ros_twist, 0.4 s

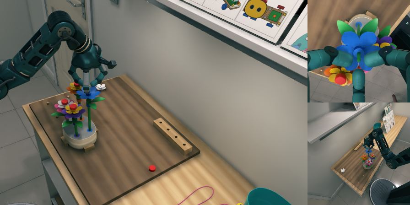R 433 -89 1070, -3 2 -100, -100 -2 3, 19, tips 0 -18 136, 15 9 136, -15 9 137. Base. Camera 119 -850 1634, 49 62 -61, 82 -58 7

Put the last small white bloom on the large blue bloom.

twist: {linear: {x: 0.001, y: 0.000, z: 0.027}, angular: {x: 0.00, y: 0.00, z: 0.00}}
gripper: {position: 0.019}
thumb: {thumb_x: 0.000, thumb_y: 0.000, thumb_z: 0.000}
index: {index_x: 0.000, index_y: 0.000, index_z: 0.000}
middle: {middle_x: 0.000, middle_y: 0.000, middle_z: 0.000}
cmd_vel: {linear: {x: 0.000, y: 0.000}, angular: {z: 0.000}}
